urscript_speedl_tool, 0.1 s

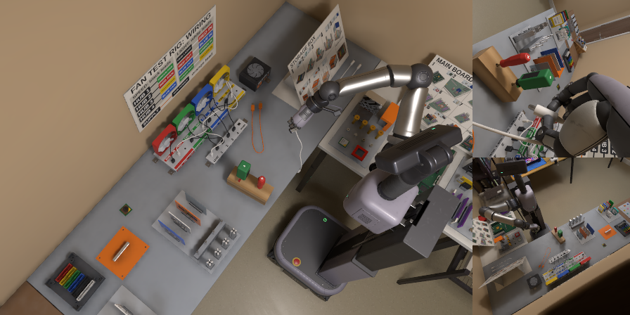R 275 1314 643, -27 95 17, -63 -3 -78, 0, tips 14 32 90, 15 51 92, 6 38 52, -8 37 47. Base. Camera 2443, 4 93 36, 100 -5 0

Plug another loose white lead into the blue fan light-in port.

speedl(in_tool([0.000, -0.007, -0.006, 0.00, 0.00, 0.00]), a=5)
rq_move(255)
set_thumb([-0.010, -0.030, 0.050])
set_index([-0.013, 0.023, 0.058])
set_middle([0.000, 0.000, -0.011])
set_ring([0.000, 0.000, -0.011])
set_base([0.000, 0.000, 0.00])
